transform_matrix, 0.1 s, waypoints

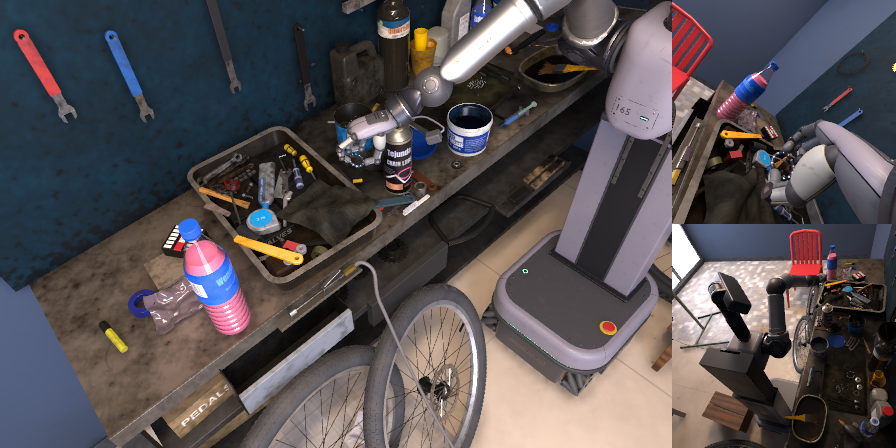R 639 -280 1021, 35 -13 -93, 79 -49 37, 17, tips 14 18 91, 14 58 92, 5 38 52, -9 37 47. Camera 1097 304 1683, -37 -55 -74, -76 64 -10
matrix: 0.505 0.790 0.348 0.639 0.861 -0.490 -0.135 -0.280 0.064 0.368 -0.928 1.021; gripper: 0.017; thumb: 0.014 0.018 0.091; index: 0.014 0.058 0.092; middle: 0.005 0.038 0.052; ring: -0.009 0.037 0.047

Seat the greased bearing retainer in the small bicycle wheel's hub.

matrix: 0.422 0.844 0.332 0.645 0.905 -0.374 -0.200 -0.245 -0.045 0.385 -0.922 1.002; gripper: 0.002; thumb: 0.014 0.022 0.089; index: 0.015 0.052 0.090; middle: 0.005 0.038 0.053; ring: -0.009 0.036 0.047
